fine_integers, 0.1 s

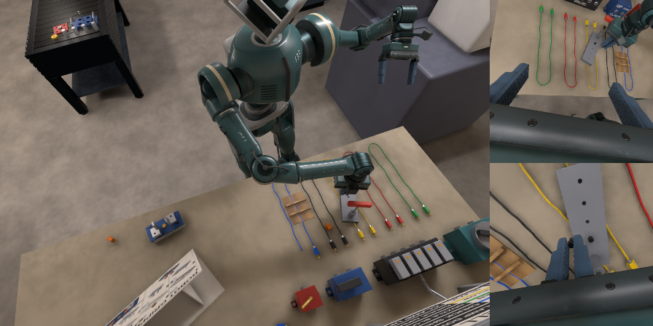R 509 17 77, 2 0 -100, 64 76 1, 8. L 343 340 321, 58 -45 -68, -42 -88 23, 110. Base. Camera 667 -466 1025, -45 22 -87, 56 83 -7
50862,1684,7689,10722,29348,74,835,34329,33954,32100,25358,-4466,9984,11000,0,0,0

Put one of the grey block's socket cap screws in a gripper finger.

48233,-3138,8989,10991,29291,-50,0,34314,33912,32124,25367,-4465,9987,11000,-21,-12,-1
